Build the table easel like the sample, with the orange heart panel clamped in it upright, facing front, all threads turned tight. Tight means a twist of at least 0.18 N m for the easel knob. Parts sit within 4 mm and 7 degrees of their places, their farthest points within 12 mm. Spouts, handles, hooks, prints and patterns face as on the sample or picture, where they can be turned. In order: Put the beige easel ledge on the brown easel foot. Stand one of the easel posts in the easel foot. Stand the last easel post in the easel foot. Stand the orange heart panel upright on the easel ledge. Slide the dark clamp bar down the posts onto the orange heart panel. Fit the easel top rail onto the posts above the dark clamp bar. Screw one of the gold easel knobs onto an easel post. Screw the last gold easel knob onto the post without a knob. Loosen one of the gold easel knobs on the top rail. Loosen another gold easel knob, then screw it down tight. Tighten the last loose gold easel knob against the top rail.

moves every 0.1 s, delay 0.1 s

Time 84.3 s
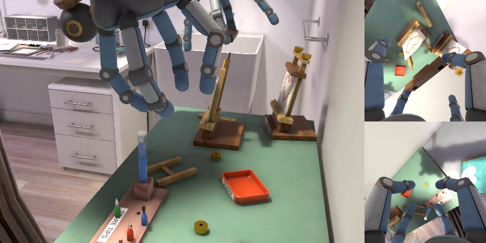C523 R497541375535594497409534521075t500453679i548500678m500547678r452500679e404511308 L530542495533594490524502597116t500568679i616500677m500432679r385500677e426539519

L497510501501500500500
hold
hold
hold
L499501501
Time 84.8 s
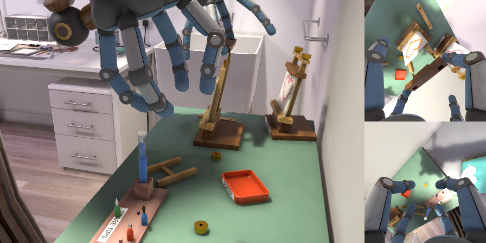C523 R497541374535594497409534521075t500453679i548500678m500547678r452500679e404511308 L529547496533594492525500597116t500568679i616500677m500432679r385500677e421540514

L499503501
L499507501499500499500
L499510502
L499511502
L498512502
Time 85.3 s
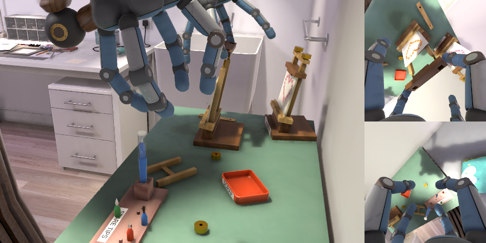C523 R497541374535594497409534521075t500453679i548500678m500547678r452500679e404511308 L530550496533594491525501597116t500568679i616500677m500432679r385500677e419541510

L498512501
L497512501
L497512502
L497512502
L496512502
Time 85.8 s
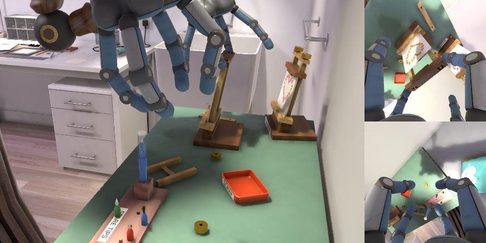C523 R497541374535594497409534521075t500453679i548500678m500547678r452500679e404511308 L529557496533594491525501597116t500568679i616500677m500432679r385500677e414541504

L496513502500499499500
L497513501
L497513501
L497512501e495499489
L497509501e496499490
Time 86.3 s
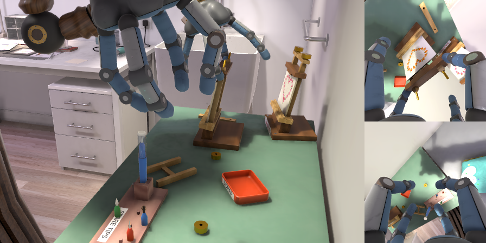C523 R497541374535594497409534521075t500453679i548500678m500547678r452500679e404511308 L527565497534594491524501597116t500568679i616500677m500432679r385500677e408541494

L498506501e498499495
L498504501e499500498
Le501500500
hold
Li499500500m502526495
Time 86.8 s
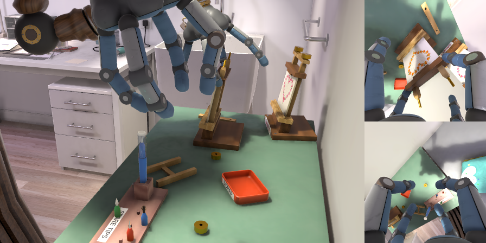C523 R497541374535594497409534521075t500453679i548500678m500547678r452500679e404511308 L527568497534594491524501597116t500568679i616500677m500432679r385500677e407541492

hold
Lt500487498m501520497
Lt500496500i501500500m500507500
Lt500501500m499500500
Lt500501500m499499500
Lt500501500m500498500
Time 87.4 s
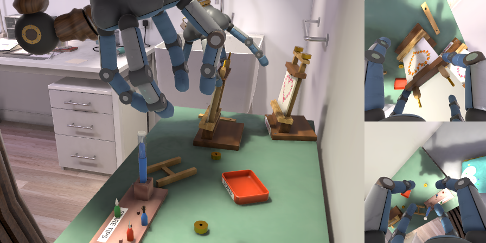C523 R497541374535594497409534521075t500453679i548500678m500547678r452500679e404511308 L527568497534594491524501597119t500569679i616500677m500431679r385500677e407541492

Lt500502500m500498500
Lt500503501m500497500
Lm500497500
L498498501t500506500i511500494m500494500r489500494
L495488502t500509500i517500491m500491500r483500491
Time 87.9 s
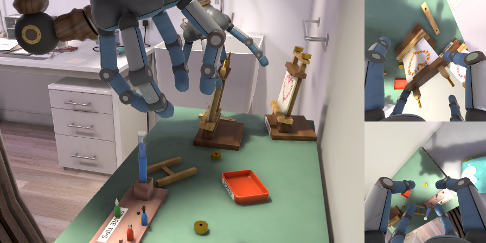C523 R497541374535594497409534521075t500453679i548500678m500547678r452500679e404511308 L527568497534594491524501597127t500573680i617500677m500427679r384500677e407541492

L491477504t500509499i520500488r483500490
L489471504i516500489r484500489
L488470504t500508500i514500489m500503500r484500488
L489473505500500501500t500501500m500510500
L490479507t500494500m500512500
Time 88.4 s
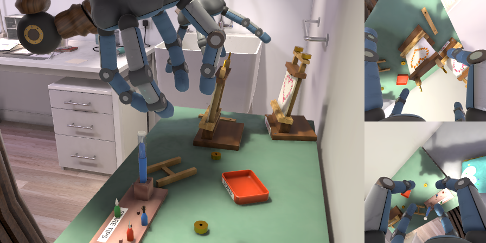C523 R497541374535594497409534521075t500453679i548500678m500547678r452500679e404511308 L523556498535593491524500597145t500584679i641500662m500420679r361500663e408541494

L494493510501501502500t500486500m500512500
L497506513501501503500t500487500m500512500
L499514514502502503500t500491500m500512500
L499519515503502503500t500494500m500512500
L500520516503501503500t500491500m500512500
